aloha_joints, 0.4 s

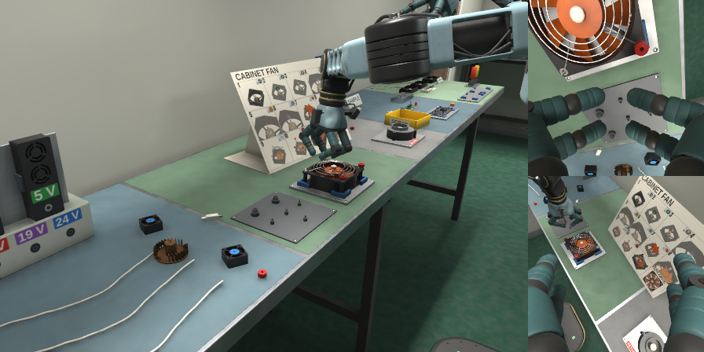R joints 48 75 -23 135 97 -62 89, 433 -146 387, 50 63 -60, 82 -56 9, 112, tips 19 -66 131, 19 66 131, -19 66 131, -19 -66 131. L joints 80 52 -95 102 -105 82 -148, 478 248 101, 5 12 -99, -94 34 0, 17, tips 19 17 109, 19 -17 109, -19 -17 109, -19 17 109. Torso joints 782. Base. Camera 25 1089 462, 55 -74 -39, -80 -60 0
[1.400, 0.909, -1.664, 1.782, -1.837, 1.435, -2.575, 0.15, 0.019, 0.017, 0.109, 0.019, -0.017, 0.109, -0.019, -0.017, 0.109, -0.019, 0.017, 0.109, 0.842, 1.310, -0.406, 2.362, 1.694, -1.084, 1.555, 1.00, 0.019, -0.066, 0.131, 0.019, 0.066, 0.131, -0.019, 0.066, 0.131, -0.019, -0.066, 0.131, 0.782, 0.000, 0.000, 0.000]

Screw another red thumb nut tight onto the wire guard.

[1.403, 1.076, -1.658, 1.610, -1.787, 1.391, -2.726, 0.16, 0.019, 0.017, 0.109, 0.019, -0.017, 0.109, -0.019, -0.017, 0.109, -0.019, 0.017, 0.108, 0.844, 1.309, -0.406, 2.362, 1.693, -1.085, 1.556, 1.00, 0.019, -0.066, 0.131, 0.019, 0.066, 0.131, -0.019, 0.066, 0.131, -0.019, -0.066, 0.131, 0.782, 0.000, 0.000, 0.000]
